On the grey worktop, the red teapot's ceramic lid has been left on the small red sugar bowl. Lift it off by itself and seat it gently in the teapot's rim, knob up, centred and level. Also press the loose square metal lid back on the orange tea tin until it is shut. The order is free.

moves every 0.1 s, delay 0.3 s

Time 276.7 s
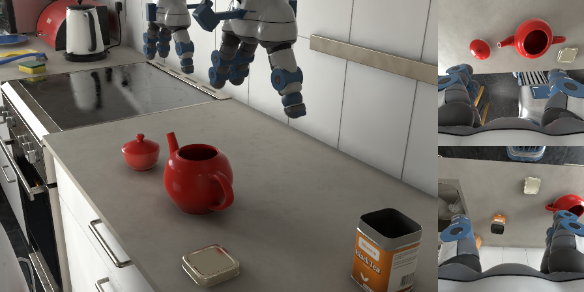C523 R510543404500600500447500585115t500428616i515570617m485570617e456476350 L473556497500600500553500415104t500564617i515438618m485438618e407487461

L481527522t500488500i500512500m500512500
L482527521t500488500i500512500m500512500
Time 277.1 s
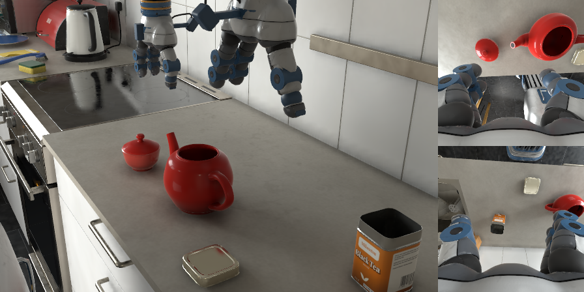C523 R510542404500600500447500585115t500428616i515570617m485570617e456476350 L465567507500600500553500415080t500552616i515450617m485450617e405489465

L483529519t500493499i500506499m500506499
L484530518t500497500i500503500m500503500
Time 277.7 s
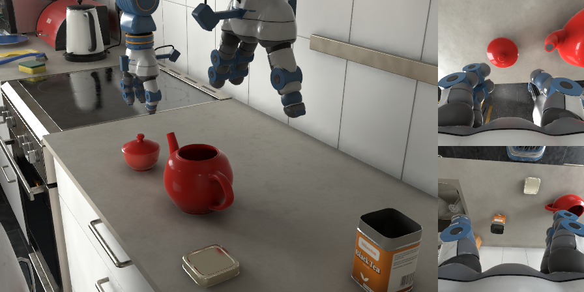C523 R510542404500600500447500585115t500428616i515570617m485570617e456476350 L455587519500600500553500415055t500540616i515462617m485462617e404495473

L499509502t500503501i500498501m500498501
L499505501
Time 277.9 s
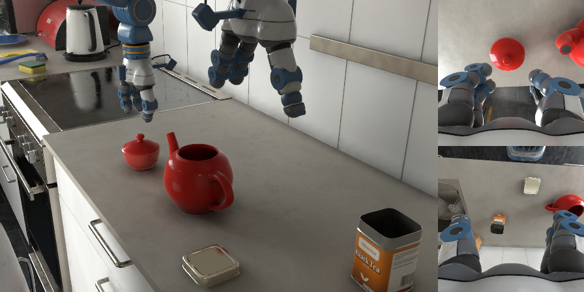C523 R510542404500600500447500585115t500428616i515570617m485570617e456476350 L452592522500600500553500415049t500536615i515465617m485465617e404498475

hold
hold
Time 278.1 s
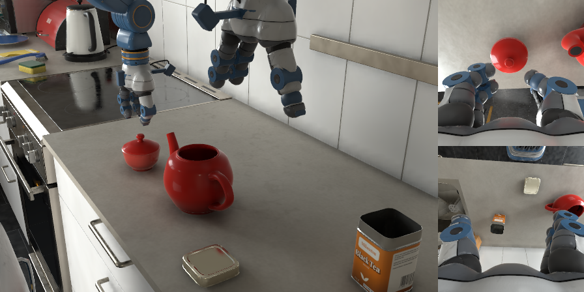C523 R510542404500600500447500585115t500428616i515570617m485570617e456476350 L452595522500600500553500415041t500532615i515468616m485468616e405499476

Li500499500m500499500
hold
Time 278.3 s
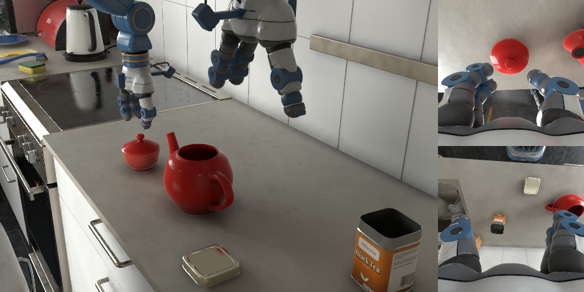C523 R510542404500600500447500585115t500428616i515570617m485570617e456476350 L452595522500600500553500415047t500535616i515466617m485466617e405500477

Lt500499500i500501500m500501500
L500504500t500494500i500507500m500507500
L500510499t500489500i500511500m500511500
L500515500t500494499i500505499m500505499
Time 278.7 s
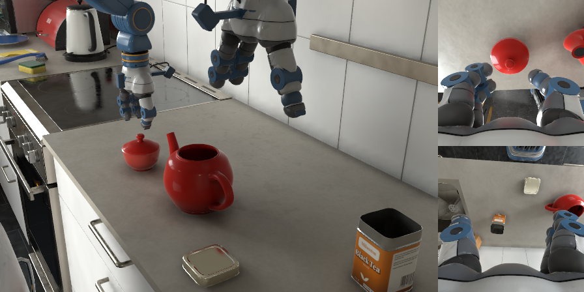C523 R510542404500600500447500585115t500428616i515570617m485570617e456476350 L452595522500600500553500415050t500537616i515465618m485465618e405500477

L500518500t500499500i500502500m500502500
L500518500t500496500i500504500m500504500
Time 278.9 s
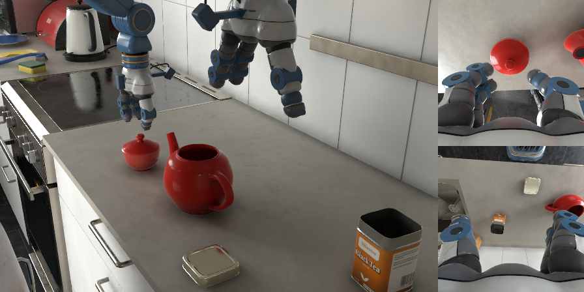C523 R510542404500600500447500585115t500428616i515570617m485570617e456476350 L452597522500600500553500415044t500534616i515467618m485467618e405500477

L500515499t500492498i500507498m500507498
L500510499t500498500i500503500m500503500
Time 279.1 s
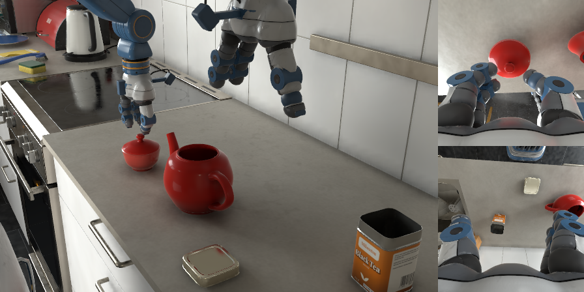C523 R510542404500600500447500585115t500428616i515570617m485570617e456476350 L452600523500600500553500415035t500529616i515472617m485472617e406502478

L499505500t500497499i500503499m500503499
L499502500t500492497i500507498m500507498
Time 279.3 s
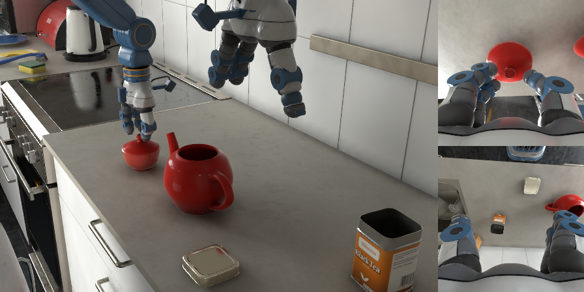C523 R510542404500600500447500585115t500428616i515570617m485570617e456476350 L452604523500600500553500415033t500528616i515473618m485473618e407504479

Lt500499500i500502500m500502500
Lt500495498i500504498m500504498
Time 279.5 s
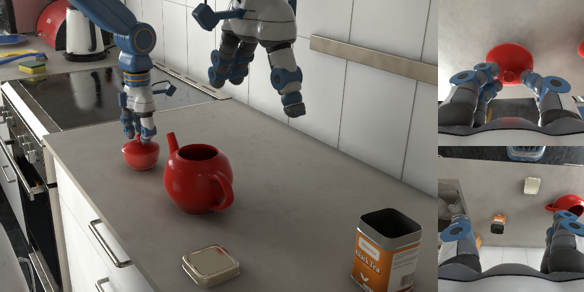C523 R510542404500600500447500585115t500428616i515570617m485570617e456476350 L452606522500600500553500415027t500525615i515476617m485476617e408505479

Lt500504502i500497501m500497501
Li500498501m500498501
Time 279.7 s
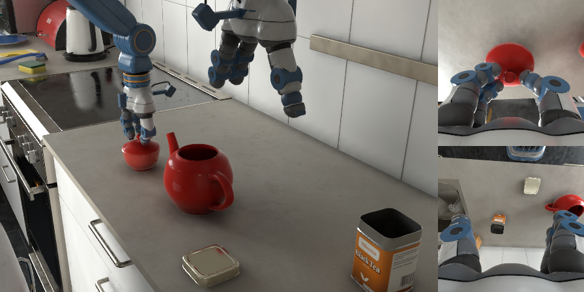C523 R510542404500600500447500585115t500428616i515570617m485570617e456476350 L452607522500600500553500415021t500522614i515478616m485478616e408505479

Lt500499502i500502502m500502502
Li500503501m500503501
Lt500496500i500504500m500504500
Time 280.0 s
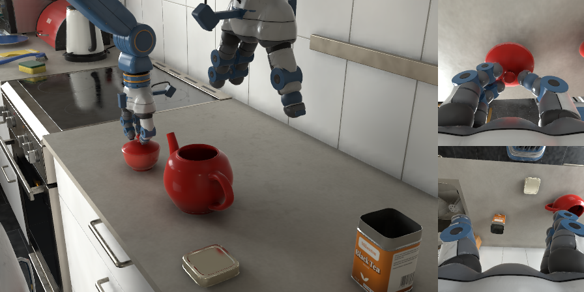C523 R510542404500600500447500585115t500428616i515570617m485570617e456476350 L452607522500600500553500415020t500521614i515479616m485479616e408505479

Lt500495500i500506500m500506500
Lt500495500
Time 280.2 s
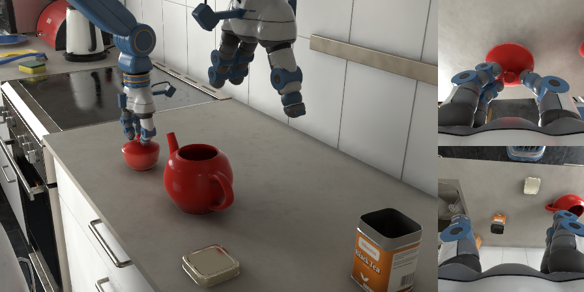C523 R510542404500600500447500585115t500428616i515570617m485570617e456476350 L452607522500600500553500415023t500524615i515478617m485478617e408505479

Lt500495500i500505500m500505500
Lt500495500i500507502m500507502
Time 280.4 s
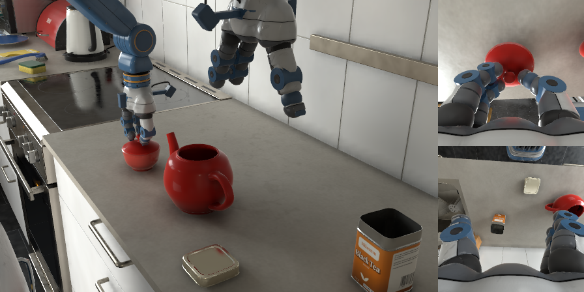C523 R510542404500600500447500585115t500428616i515570617m485570617e456476350 L452607522500600500553500415018t500521616i515480618m485480618e408505479

Lt500501500m500507502
Lt500498498i500502497m500504499
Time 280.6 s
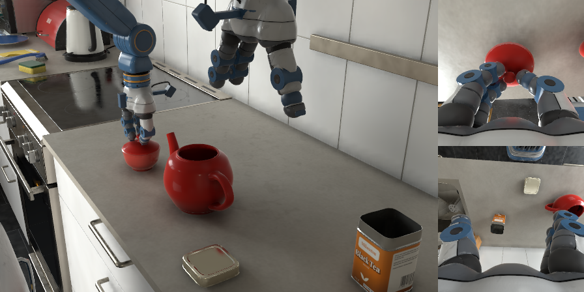C523 R510542404500600500447500585115t500428616i515570617m485570617e456476350 L452607522500600500553500415013t500518616i515483618m485483618e408505479

Lt500495497i499503495m501503495
Lt500491495i499503495m501503494
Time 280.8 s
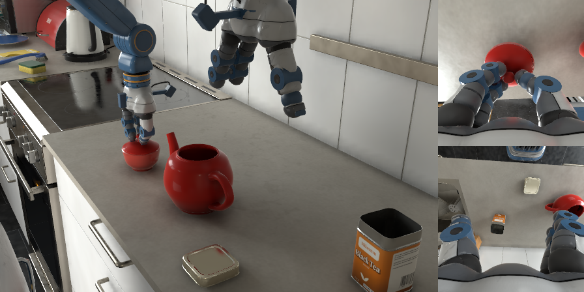C523 R510542404500600500447500585115t500428616i515570617m485570617e456476350 L452607522500600500553500415010t500517616i515485619m485485619e408505479

Lt500492496i498502497
L500497500t500496498i498502498m502501498
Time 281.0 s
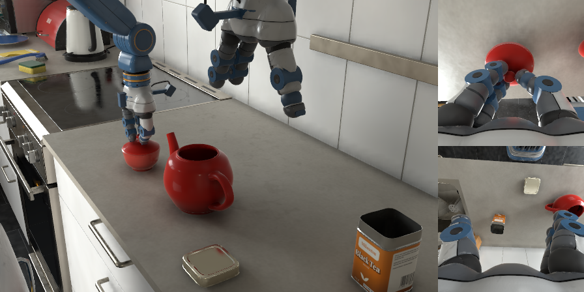C523 R510542404500600500447500585115t500428616i515570617m485570617e456476350 L452606522500600500553500415009t500518617i516487620m484487621e408505479

L500492500
L500485500
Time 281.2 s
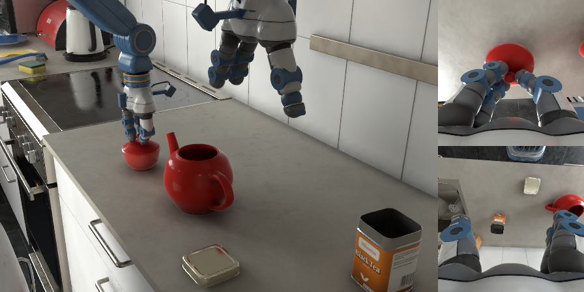C523 R510542404500600500447500585115t500428616i515570617m485570617e456476350 L452607522500600500553500415007t500516616i516487617m484488618e408505479

L500480499i497504498m503501499
L500480499m503502499
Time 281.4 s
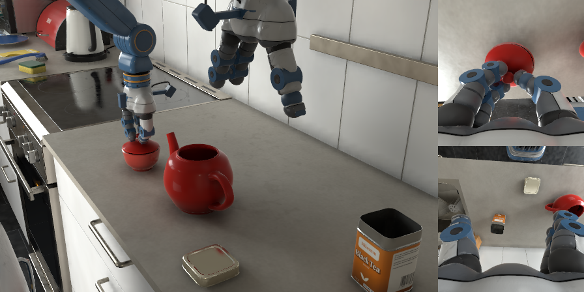C523 R510542404500600500447500585115t500428616i515570617m485570617e456476350 L452606522500600500553500415006t500515615i517486617m484488616e408505479

L499484500t500496498i496505498
L499490501m503503499
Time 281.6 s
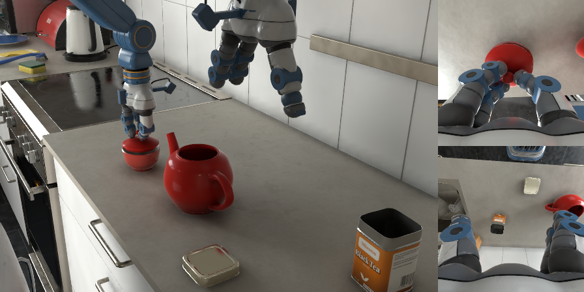C523 R510542404500600500447500585115t500428616i515570617m485570617e456476350 L452604523500600500553500415006t500515615i517485617m484487617e407504479

L500494500
Lt500496498
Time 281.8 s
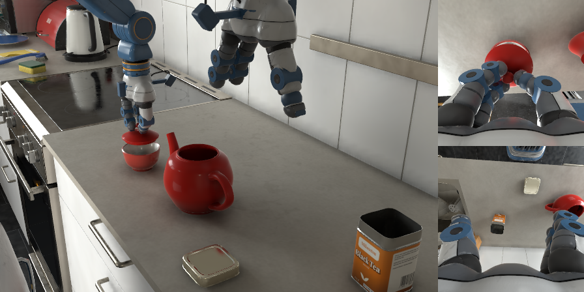C523 R510542404500600500447500585115t500428616i515570617m485570617e456476350 L452599522500600500553500415006t500515615i517486617m484487616e406501477

Lm503503498
Li495505497
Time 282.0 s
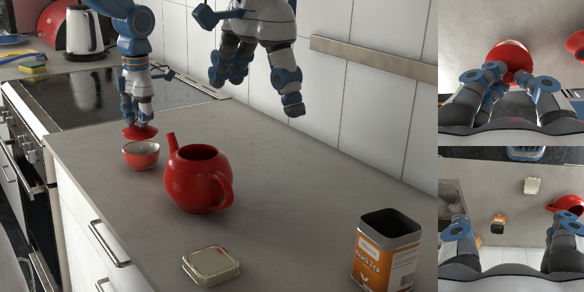C523 R510542404500600500447500585115t500428616i515570617m485570617e456476350 L452597522500600500553500415006t500515615i517486617m484487617e405500477

hold
hold
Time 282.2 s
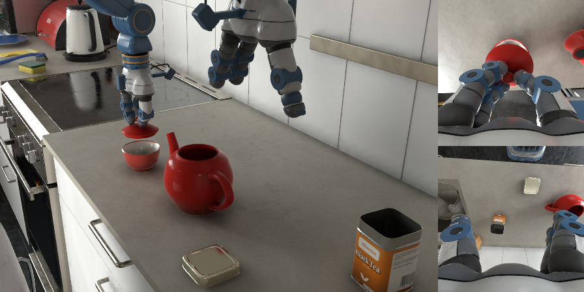C523 R510542404500600500447500585115t500428616i515570617m485570617e456476350 L452596522500600500553500415006t500515615i517486617m484487617e405500477

L502493497
L506484492
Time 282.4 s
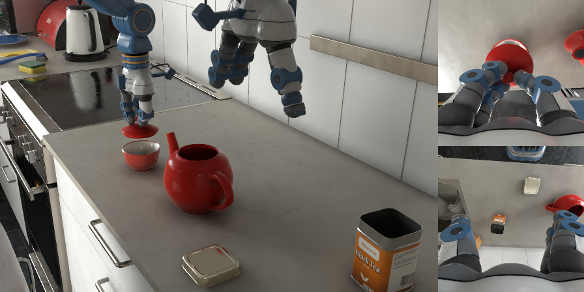C523 R510542404500600500447500585115t500428616i515570617m485570617e456476350 L452596522500600500553500415006t500515615i517486617m484487617e405500477

L513476483501500500500
L521470473
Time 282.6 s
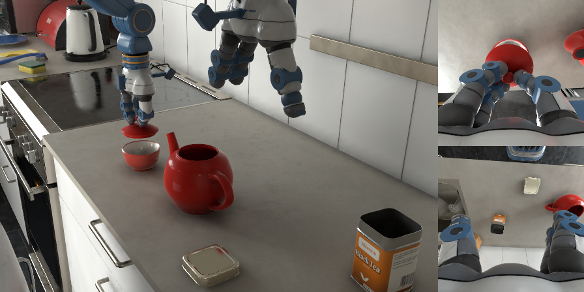C523 R510542404500600500447500585115t500428616i515570617m485570617e456476350 L452596522500600500553500415006t500515615i516486617m484487616e405500477

L527470467502500501500i494505497m504503499e504485482
L529476463
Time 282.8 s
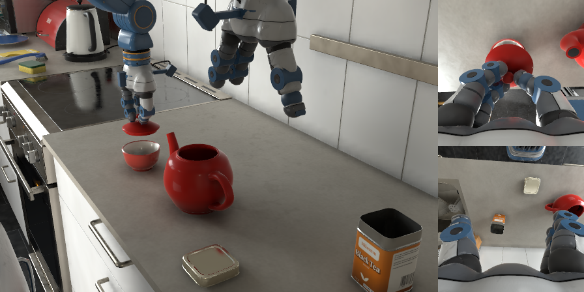C523 R510542404500600500447500585115t500428616i515570617m485570617e456476350 L453594522500600500553500415006t500515615i516486617m484487616e405499475

L532483461501500501500
L533490460501500500500
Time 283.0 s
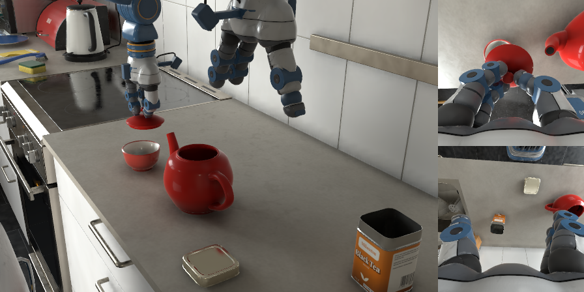C523 R510542404500600500447500585115t500428616i515570617m485570617e456476350 L456589517500600501553501415006t500515615i516486617m484487616e406495471

L534497459502500500500
L533502459
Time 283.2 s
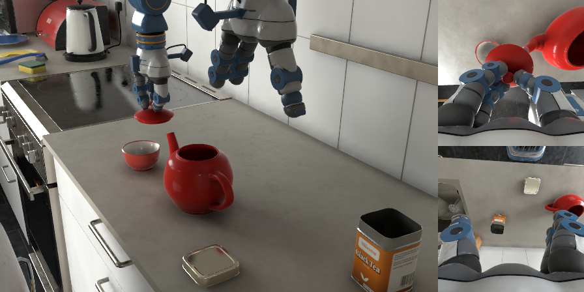C523 R510542404500600500447500585115t500428616i515570617m485570617e456476350 L464581508499600502553502415006t500515615i516486617m484487617e407492468

L529508464
L524512471501500500500i494505497m505503498
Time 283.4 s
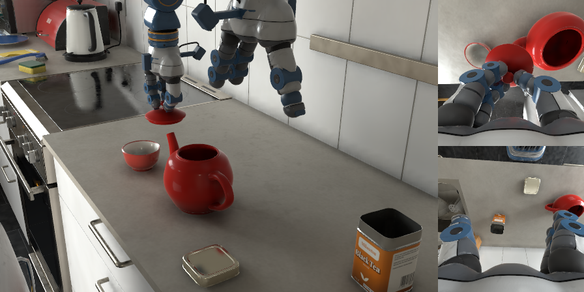C523 R510542404500600500447500585115t500428616i515570617m485570617e456476350 L471579499499600503553503415006t500515615i516486617m484487617e411491464

L517513479
L511512486500500500500
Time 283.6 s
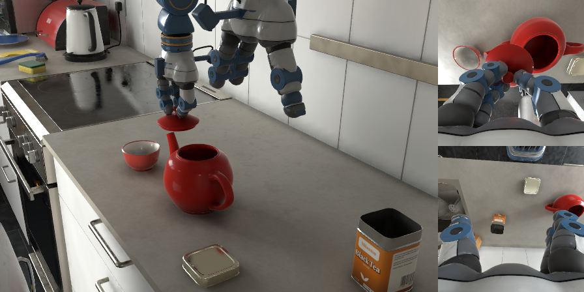C523 R510542404500600500447500585115t500428616i515570617m485570617e456476350 L479580490499600505553505415006t500515615i516486617m484487617e415492460

L506509493
L502505497
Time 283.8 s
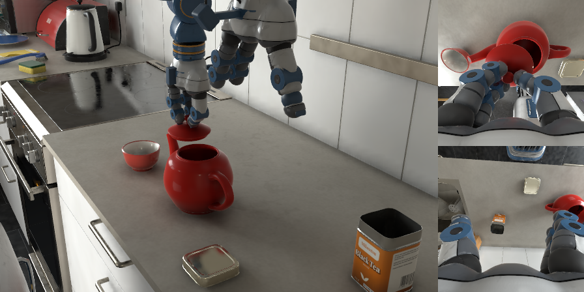C523 R510542404500600500447500585115t500428616i515570617m485570617e456476350 L484582483498600505553505415006t500515615i516486617m484487617e420493457

L500502499
hold
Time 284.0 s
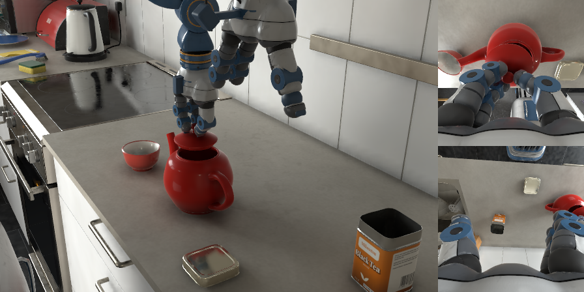C523 R510542404500600500447500585115t500428616i515570617m485570617e456476350 L487584481498600506553506415006t500515615i516486617m484487617e423495455

hold
hold
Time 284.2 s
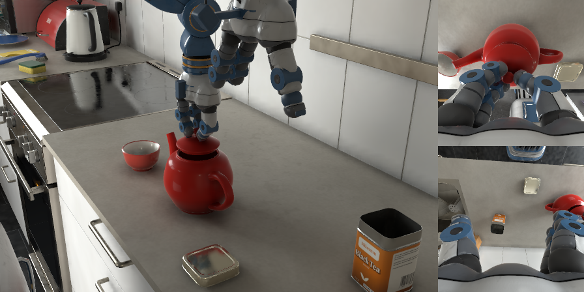C523 R510542404500600500447500585115t500428616i515570617m485570617e456476350 L488586479498600505553505416006t500515615i516486617m484487617e424496455

hold
L499499500i493505497m506502498
hold
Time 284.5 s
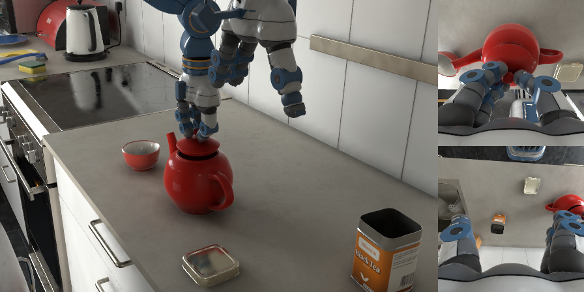C523 R510542404500600500447500585115t500428616i515570617m485570617e456476350 L488587479498600505553505415006t500515615i516486617m484487617e424496455

hold
hold
L499500500
